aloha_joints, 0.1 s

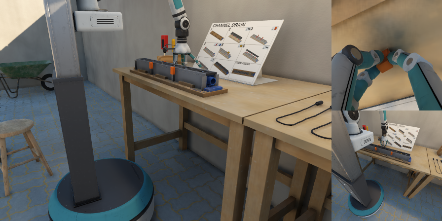R joints -1 48 110 0 23 -19, 537 11 889, 0 0 -100, 94 35 0, 154, tips 0 -20 147, 15 -5 150, 69 95 129, -69 95 129, -16 -5 150. Torso joints 824. Base. Camera -114 -1151 1100, 40 85 -34, 90 -43 -1
[-0.020, 0.830, 1.920, 0.006, 0.395, -0.339, 0.97, 0.000, -0.020, 0.147, 0.015, -0.005, 0.150, 0.069, 0.095, 0.129, -0.069, 0.095, 0.129, -0.016, -0.005, 0.150, 0.824, 0.000, 0.000, 0.000]

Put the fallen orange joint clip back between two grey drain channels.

[-0.020, 0.824, 1.921, 0.006, 0.399, -0.339, 0.97, 0.000, -0.020, 0.147, 0.008, -0.005, 0.147, 0.069, 0.094, 0.130, -0.069, 0.095, 0.129, -0.008, -0.005, 0.147, 0.823, 0.000, 0.000, 0.000]
